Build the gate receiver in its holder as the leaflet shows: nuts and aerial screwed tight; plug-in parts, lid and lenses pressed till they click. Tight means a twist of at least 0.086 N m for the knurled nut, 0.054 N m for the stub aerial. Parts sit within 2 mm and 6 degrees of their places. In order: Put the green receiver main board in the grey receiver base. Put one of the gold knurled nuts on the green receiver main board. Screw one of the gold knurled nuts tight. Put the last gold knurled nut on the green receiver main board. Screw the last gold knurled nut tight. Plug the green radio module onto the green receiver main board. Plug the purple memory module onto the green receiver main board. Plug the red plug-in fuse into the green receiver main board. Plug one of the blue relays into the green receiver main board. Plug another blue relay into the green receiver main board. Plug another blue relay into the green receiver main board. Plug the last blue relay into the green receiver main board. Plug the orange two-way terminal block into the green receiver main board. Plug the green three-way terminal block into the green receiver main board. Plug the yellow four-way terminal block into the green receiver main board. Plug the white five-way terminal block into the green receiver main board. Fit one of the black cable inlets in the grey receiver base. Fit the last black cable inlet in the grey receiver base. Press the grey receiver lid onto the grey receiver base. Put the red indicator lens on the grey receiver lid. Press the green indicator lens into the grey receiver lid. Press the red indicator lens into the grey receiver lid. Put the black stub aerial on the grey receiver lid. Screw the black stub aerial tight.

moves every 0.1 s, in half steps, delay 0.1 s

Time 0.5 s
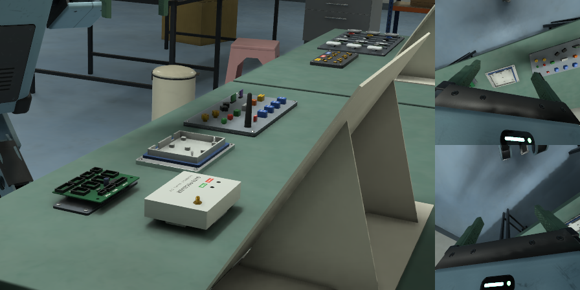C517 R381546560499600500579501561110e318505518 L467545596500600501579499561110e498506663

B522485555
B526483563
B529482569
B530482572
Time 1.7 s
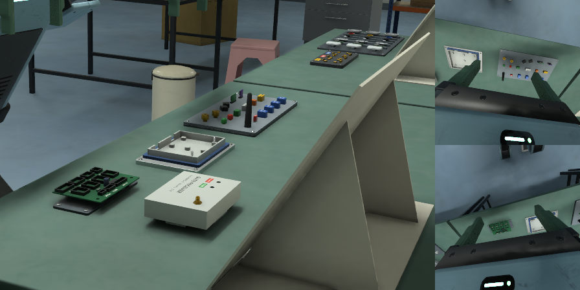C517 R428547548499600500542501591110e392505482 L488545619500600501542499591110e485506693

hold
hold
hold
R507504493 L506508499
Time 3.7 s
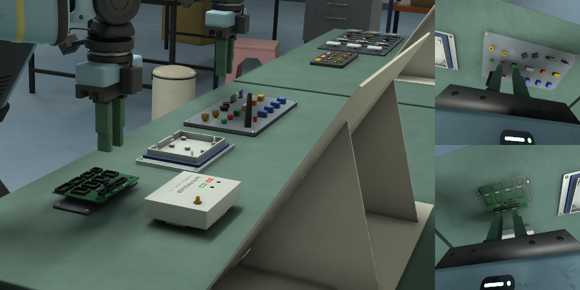C517 R466585507500600500537500593022e395531477 L507576622500600500537500593022e489522696

R502524500e504504501
R500514500500500500500
R500508500
R500506500
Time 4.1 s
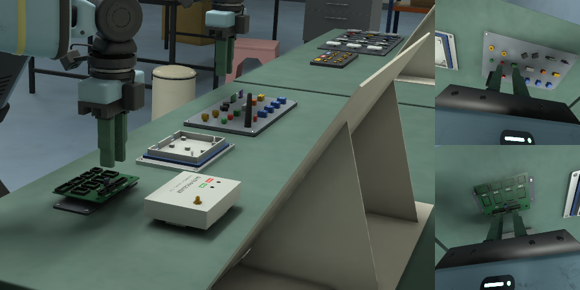C517 R466589507500600500537500593022e396532477 L508576622500600500537500593022e489522696

R500504500
hold
hold
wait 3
R496502500
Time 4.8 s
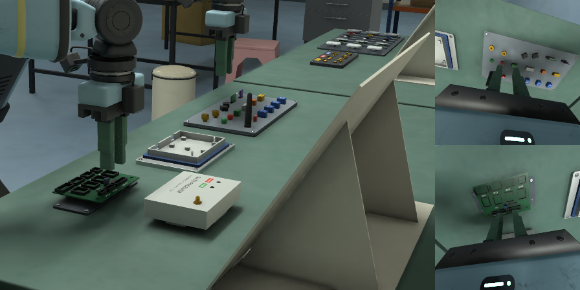C517 R466590507500600500537500593022e396532477 L508576622500600500537500593022e489522696

R492506501
R492510501
R492512501
R492518501
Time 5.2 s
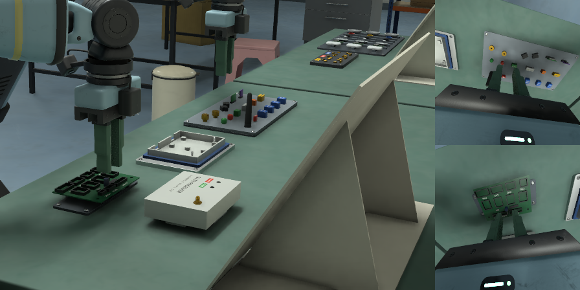C517 R465592507500600500537500593022e394533476 L508576622500600500537500593022e489522696

R494522501
R498518498
R500512498
R500510500
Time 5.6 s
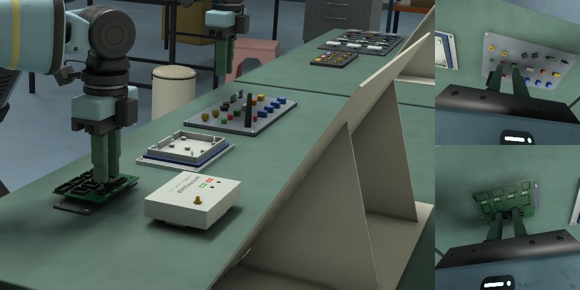C517 R464595507500600500537500593022e394535476 L508576622500600500537500593022e489522696

R500508500
R500504500
R500502500
R500502500500500500478
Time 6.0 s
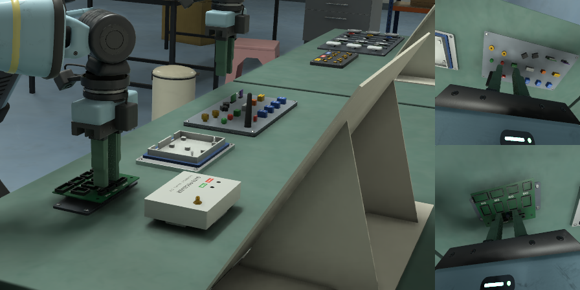C517 R464596507500600500537500593022e394535476 L508576622500600500537500593022e489522696

hold
hold
hold
hold
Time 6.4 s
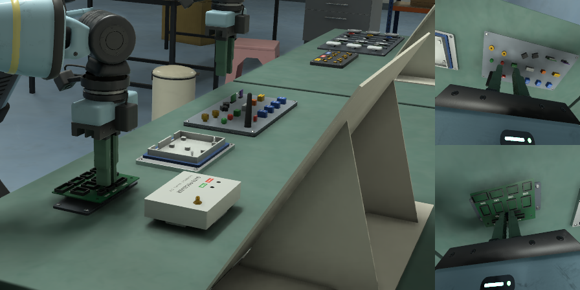C517 R464597507500600500537500593007e394535476 L508576622500600500537500593022e489522696

hold
R505496509
R513492523
R523486537
R531478551
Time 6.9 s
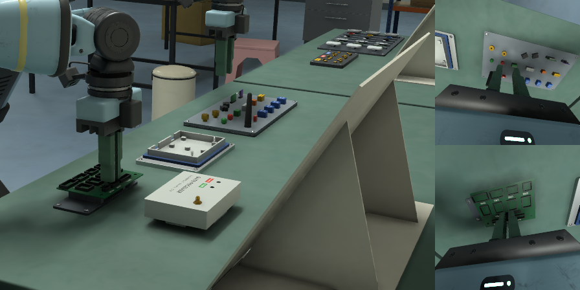C517 R467595512500600500537500593007e398535478 L508576622500600500537500593022e489522696

R540468564e557480533
R548462579e566476542 Le500492498
R556458594e573478555
R561456601e579474569
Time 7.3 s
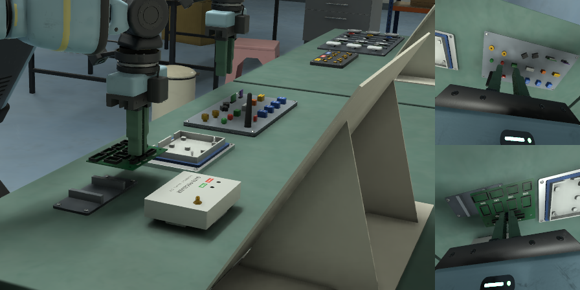C517 R477587529500600500537500593007e412530487 L508576622500600500537500593022e489521696

R562464605
R561472603
R556490592
R548506577
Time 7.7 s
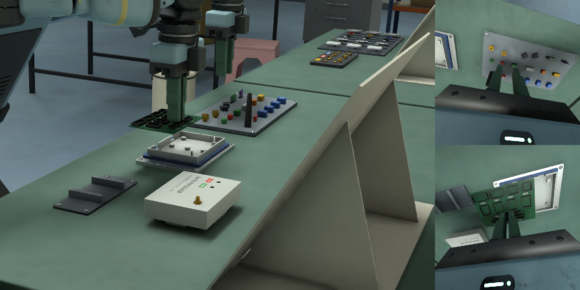C517 R490581550500600500537501593007e428527505 L508576622500600500537500593022e489521696

R535522556502500498500
R523530535
R510530515
R502526504
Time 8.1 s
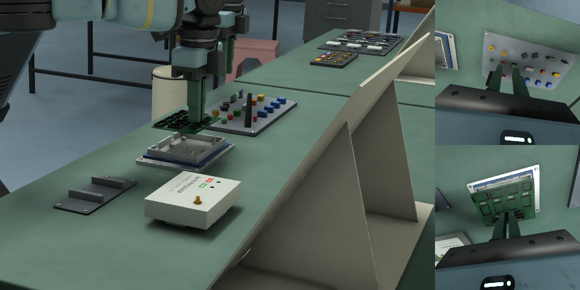C517 R496587559500600500537500593007e433531514 L508576622500600500537500593022e489521696

R500516498
R500510498
R500506500
hold
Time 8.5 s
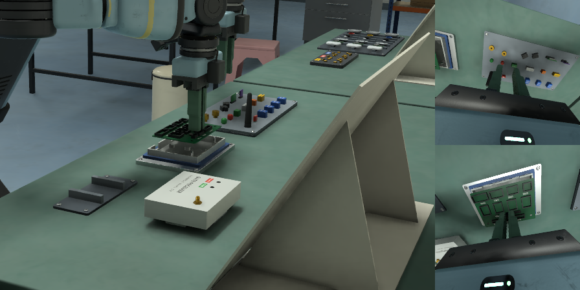C517 R496590559501600500537499593007e433532513 L508576622500600500537500593022e489521696

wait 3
R500500500
hold
hold
R500506500
R500512498
R500514498500498502500
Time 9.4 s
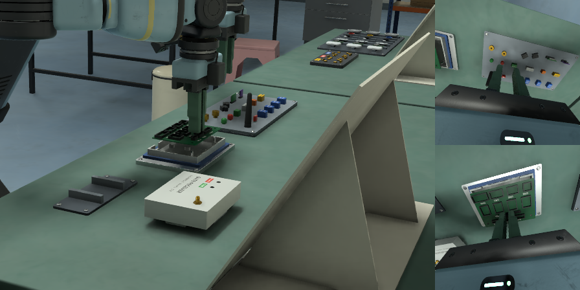C517 R496591559501600500537500593007e433533513 L508576622500600500537500593022e489521696

R500514498
R500510500
R500508500
R500506500
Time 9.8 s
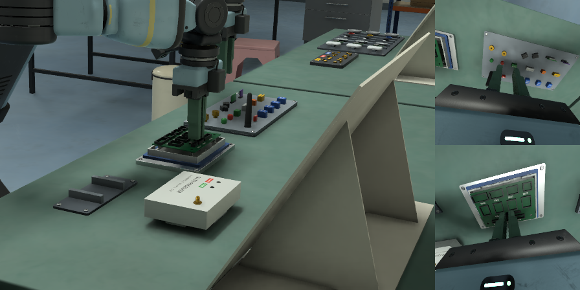C517 R496593559500600500537500593007e434534513 L508576622500600500537500593022e489521696

R500508500
R500508500
R500506500
R500506500
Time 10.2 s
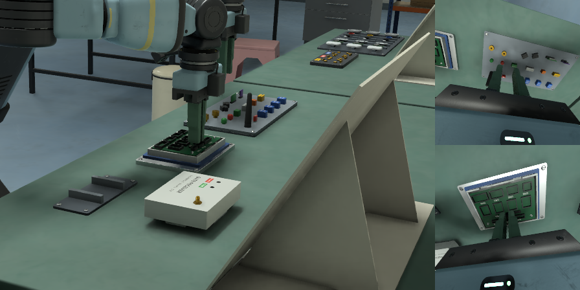C517 R496595559500600500537500593007e434535513 L508576622500600500537500593022e489521696

R500506500
R500506500
R500506500
hold
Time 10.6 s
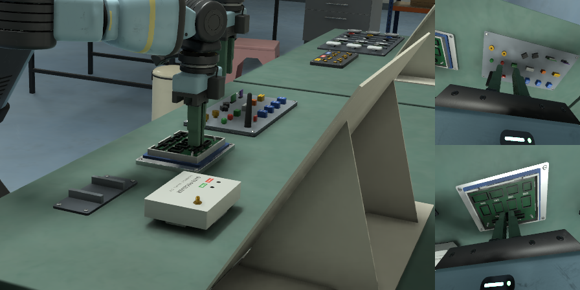C517 R496596559500600500537500593007e434536514 L508576622500600500537500593022e489521696

hold
R500502500500500500500
R500500500500500500510
hold
hold
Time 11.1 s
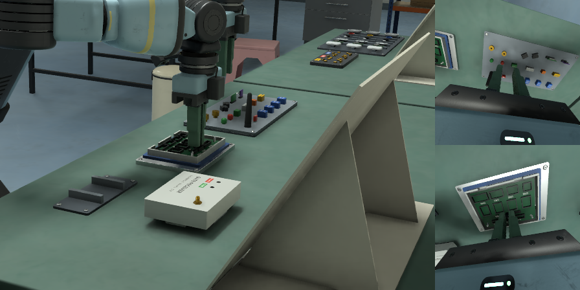C517 R496596559500600500537500593017e434536513 L508576622500600500537500593022e489521696

hold
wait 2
R500490500 L500500500500494500500
R500476500 L500502500500488500500
R500462496 L498504500500480500500
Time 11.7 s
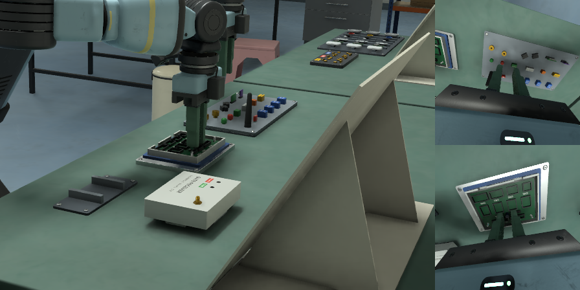C517 R496595559500600500537500593017e434534513 L508576622500600500534500594022e489521696

R497456490500502500540 L498504498500470500500
R492458471500514500540 L500504498500458500500
R486462449500528500540 L500506498500450500500
R480468424500542500540e465478448 L498506498500442500500
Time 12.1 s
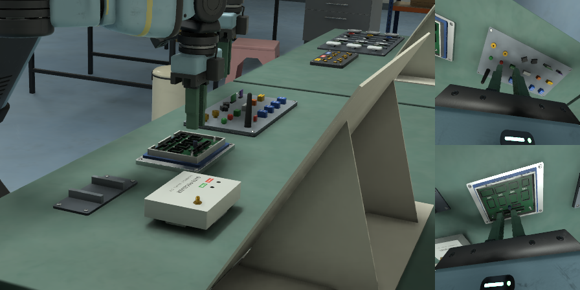C517 R494586554500600500543500590017e431530509 L507577622500600500509500600022e489521696

R476474404500554500540e454478439 L498506498500436500500e500496498
R470480391500564502540 L498508498500434500500
R469482383500570500540 L498508498498432500500
R469488383500570500540 L498510498498430502500e498496502
